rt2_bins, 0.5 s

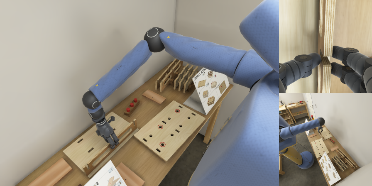R 676 164 88, -17 -6 -98, -98 -7 17, 12, tips 0 -19 176, 15 15 178, -15 16 177. Base. Camera 45 472 1083, 56 -49 -67, -70 -72 -5

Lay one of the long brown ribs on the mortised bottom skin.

0 124 174 132 132 121 128 212 128 125 129 128 134 128 128 132 128 128 128 128
